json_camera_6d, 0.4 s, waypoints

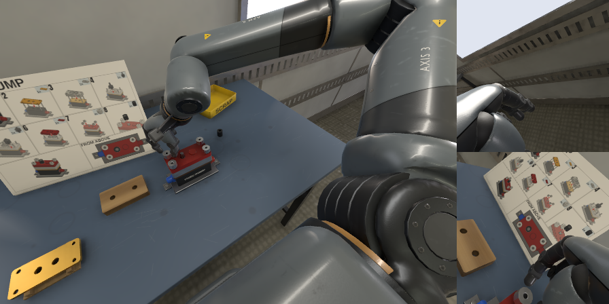R -166 -6 462, 0 68 74, -86 -38 35, 15, tips 16 24 123, 25 67 125, 6 44 69, -13 42 61. L -620 295 103, -1 67 74, 97 17 -14, 96, tips 17 13 122, 29 -106 123, 6 -107 125, -18 -107 121. Base. Camera 1285, 0 -67 -74
{"right": {"position": [-0.166, -0.006, 0.462], "rotation": [-0.515, 0.632, -0.579, -0.857, -0.379, 0.349], "gripper": 0.015, "thumb": [0.016, 0.024, 0.123], "index": [0.025, 0.067, 0.125], "middle": [0.006, 0.044, 0.069], "ring": [-0.013, 0.042, 0.061]}, "left": {"position": [-0.620, 0.295, 0.103], "rotation": [0.226, -0.721, 0.655, 0.974, 0.174, -0.144], "gripper": 0.096, "thumb": [0.017, 0.013, 0.122], "index": [0.029, -0.106, 0.123], "middle": [0.006, -0.107, 0.125], "ring": [-0.018, -0.107, 0.121]}, "base": [0.000, 0.000, 0.000]}

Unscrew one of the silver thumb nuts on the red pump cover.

{"right": {"position": [-0.164, -0.010, 0.456], "rotation": [-0.980, 0.149, -0.132, -0.199, -0.726, 0.658], "gripper": 0.016, "thumb": [0.017, 0.024, 0.124], "index": [0.025, 0.068, 0.125], "middle": [0.006, 0.044, 0.074], "ring": [-0.013, 0.041, 0.066]}, "left": {"position": [-0.621, 0.296, 0.103], "rotation": [0.226, -0.722, 0.654, 0.974, 0.173, -0.145], "gripper": 0.096, "thumb": [0.017, 0.013, 0.122], "index": [0.029, -0.106, 0.123], "middle": [0.006, -0.107, 0.125], "ring": [-0.018, -0.107, 0.121]}, "base": [0.000, 0.000, 0.000]}
